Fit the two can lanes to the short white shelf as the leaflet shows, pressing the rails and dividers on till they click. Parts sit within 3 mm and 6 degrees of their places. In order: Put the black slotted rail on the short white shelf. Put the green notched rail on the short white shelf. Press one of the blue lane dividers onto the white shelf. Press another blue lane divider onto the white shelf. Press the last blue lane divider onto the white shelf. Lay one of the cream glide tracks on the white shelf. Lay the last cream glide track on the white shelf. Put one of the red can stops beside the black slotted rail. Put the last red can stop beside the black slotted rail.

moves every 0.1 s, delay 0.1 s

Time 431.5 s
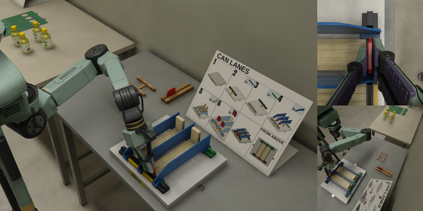C540 R494719430529590466425499434008e444682534

hold
hold
hold
hold
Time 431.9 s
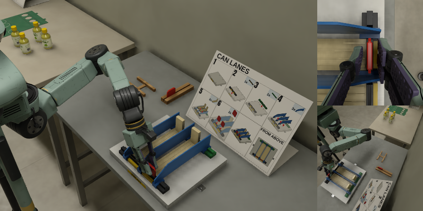C540 R494719430529590466425499434023e444682534

hold
R500486500
R501471503500499500500
R503464516501493499500e491485503
R506467532501487500512e482486510
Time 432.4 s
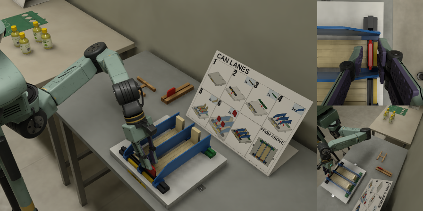C540 R494711431530590467426499433023e444679533

R508475542500484500500
R510483548500482500500
R509490549500481501500
R509493550500480501500
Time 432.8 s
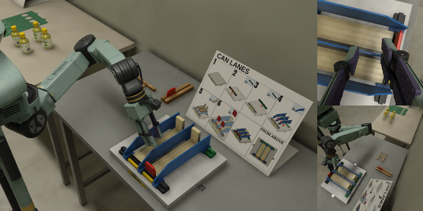C540 R498701450537590475445500417035e434674539

R509496548501481500500
R509497548501481500500
R509499548501480500500
R509499550501480500500
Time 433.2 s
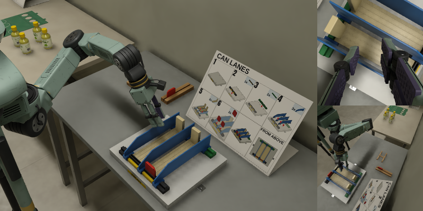C540 R502699471542590487471499404035e423672545

R509499549500481500500e482500507
R509500549500481500500
R509501549501480501500
R508500549501480501500
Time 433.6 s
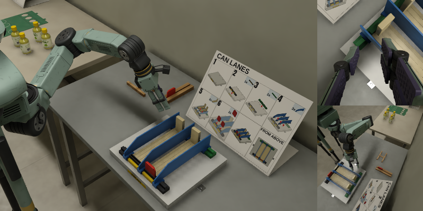C540 R506699492543590499499499400035e414672548

R508500550501480500500
R508502549500481500500
R509503548500481500500
R509505549501481500500
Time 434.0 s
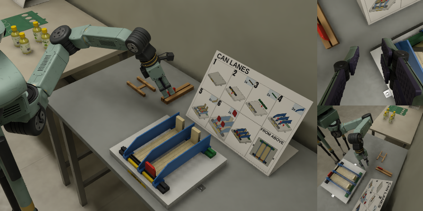C540 R509700513541591511527499404035e409670549

R508507549501481500500
R508509549501481500500
R508515547500481500500e503505501
R508520544500482500500e505510502
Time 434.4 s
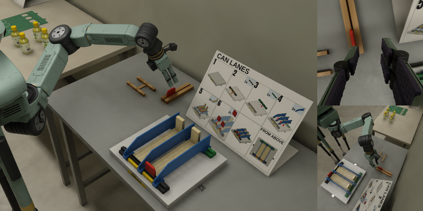C540 R513703534536591523553500415035e408669549

R505524531501487500500
R503524517501493500500
R502515506
R501505501
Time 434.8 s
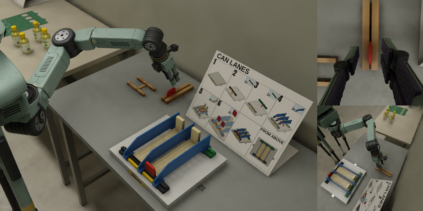C540 R515713546531591528567500425035e410673550

hold
hold
R500508499
R501517499
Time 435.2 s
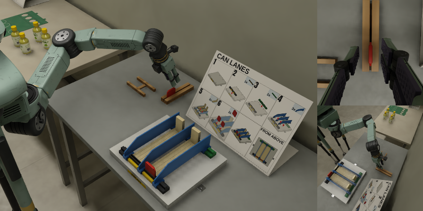C540 R515713546531591528566500425035e410674550

R501523500
R501524500500500499500
R500522500
R500519500
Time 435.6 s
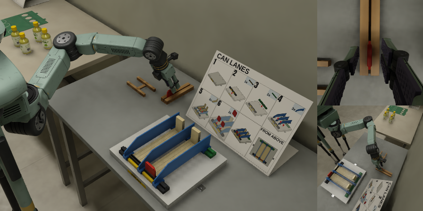C540 R516723545532590528566500425035e410678551

R500514500
R500510500
hold
R500501500
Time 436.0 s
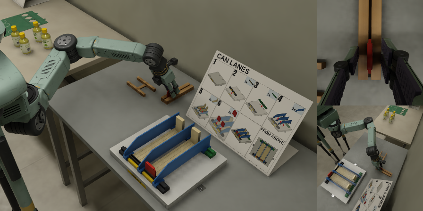C540 R516729546532590528566500425035e409681552

R500500500500500500466
hold
hold
hold
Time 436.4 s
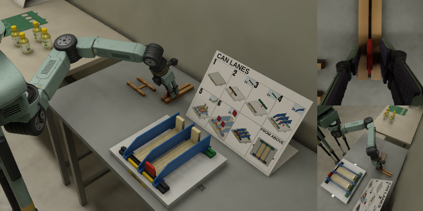C540 R516729546532590528566500425027e409681552

hold
hold
hold
hold
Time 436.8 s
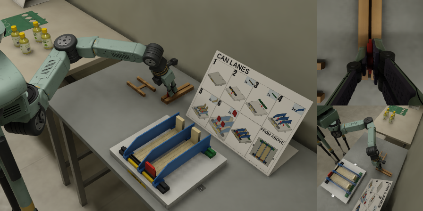C540 R516729546532590528566500425007e409681552

hold
hold
hold
hold
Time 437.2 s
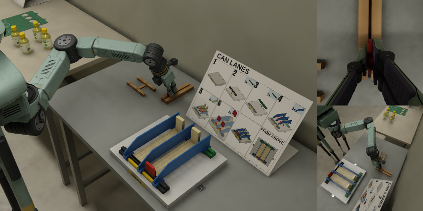C540 R516729546532590528566500425006e409681552

R500485500
R499469499
R497455494500502501500
R496451487500505501500
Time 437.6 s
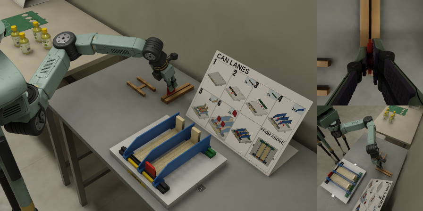C540 R515720545532590528566500425006e409678551

R493452477501510501500
R489457468502514501500
R487466461503518501500
R485475458502519502500
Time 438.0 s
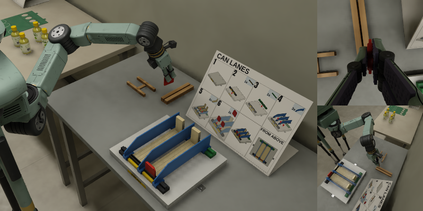C540 R512700534536590525553502415006e408668549

R485483457502519502500
R485488456502520502500e499499500
R485492455502520501500
R486495456502519501500
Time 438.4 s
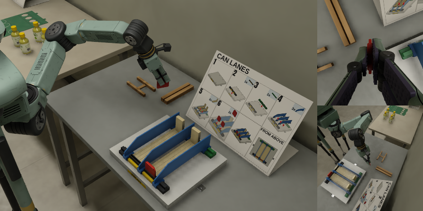C540 R505693516540590517526507404006e406665548

R485497455503520501500
R485499455503520501500
R485500456502520500500
R485501456502520500500
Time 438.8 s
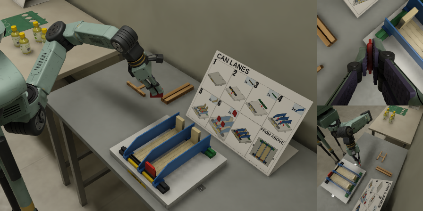C540 R499692499543590511502511401006e407664547

R485501457502520500500
R485502455502520500500e515505498
R485503456502520500500
R485504456502520500500
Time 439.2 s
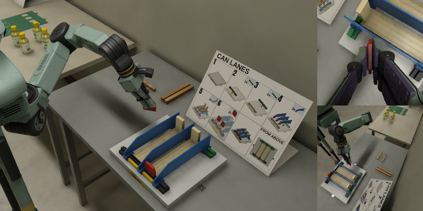C540 R492692478545589500469515406006e411665547

R485506457502519499500
R485508456502519498500
R485511455502520499500
R485516457501520499500
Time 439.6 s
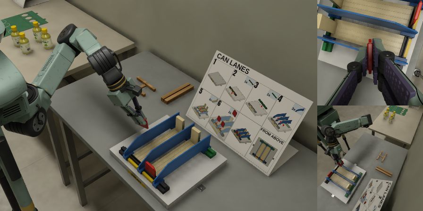C540 R485695459545589490444520419006e418666544

R487525462501517499500
R489532469501514499500e520513495
R493532481500509499500
R497525493
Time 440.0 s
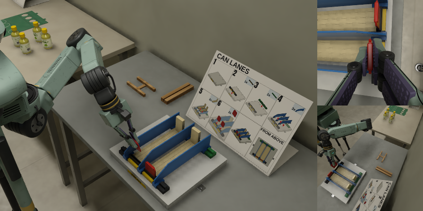C540 R480706444543588482427522435006e427668541

R500514499
R500505500500500500500
hold
hold
R500503501
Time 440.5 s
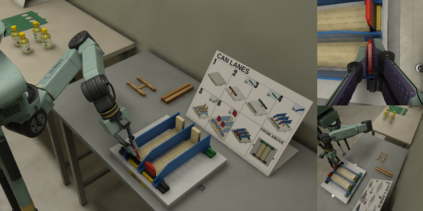C540 R479712443543588481427522436006e429671541

R501507501
R501509501
R500509501
R500506500
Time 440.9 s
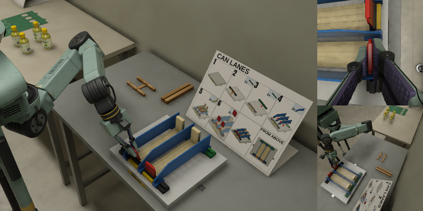C540 R480714444543588481427522436006e429672542

R500504500
R499502499
R498501498
R497501498
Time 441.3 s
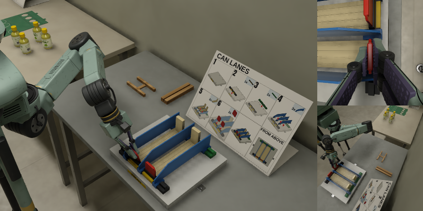C540 R479716444543588481427522436006e429673542

R498501498500500501500
R500501500496500505500
R503502502491500510500
R505503505489500512500
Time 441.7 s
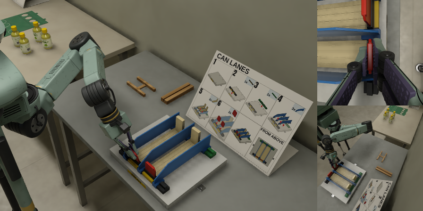C540 R479716443542589480426520435006e429674542

R505504505490500512500
R503502504494500507500
hold
R500500501500500500500
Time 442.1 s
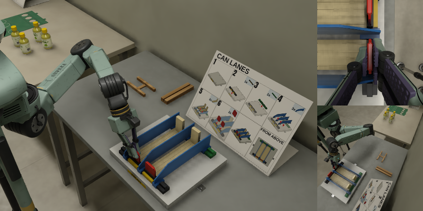C540 R481717445528591468425500434006e428683545

hold
hold
R500503500
R500505500
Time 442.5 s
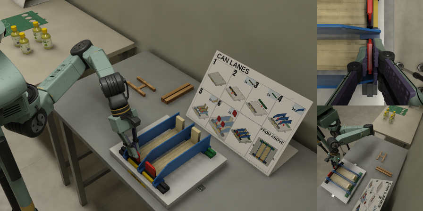C540 R481717445528590467425499434006e428683545

hold
R500501501500500500516
hold
hold
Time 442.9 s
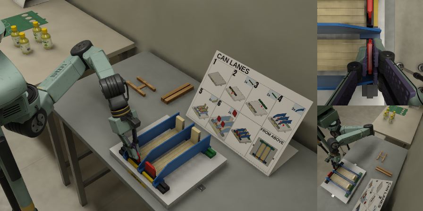C540 R481719445528590467425499434008e428684545

hold
hold
hold
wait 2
R500489499
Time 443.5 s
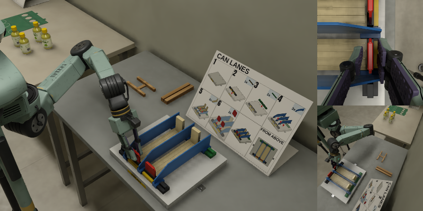C540 R481719445528590468425500434022e428684545

R500476499
R500465500
R500459501500500500528
R499455500e504481492
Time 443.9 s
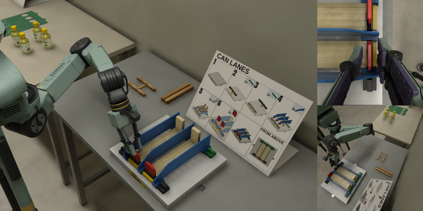C540 R481710445528590468425500434022e428679544

R498455500
R495456501
R491460502
R485475503
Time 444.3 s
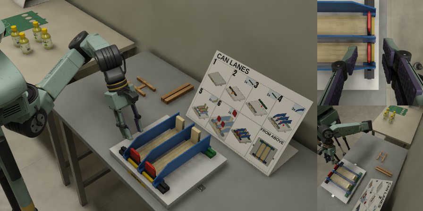C540 R480690445528590467425500434044e428671541

R483491503
R488499502
hold
hold
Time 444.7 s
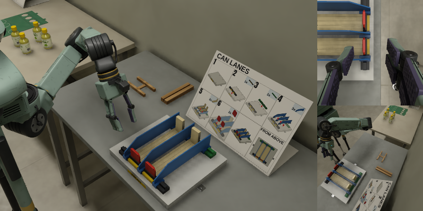C540 R474684447528590468425500434051e425668542

hold
hold
hold
hold
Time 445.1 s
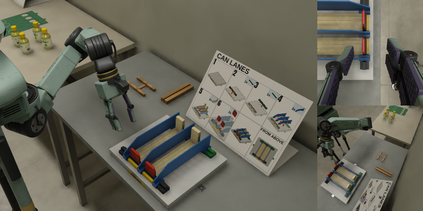C540 R474684447528590468425500434051e425668542

hold
hold
hold
hold
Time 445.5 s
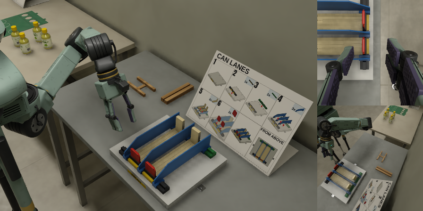C540 R474684447528590467425500434051e425668542

done
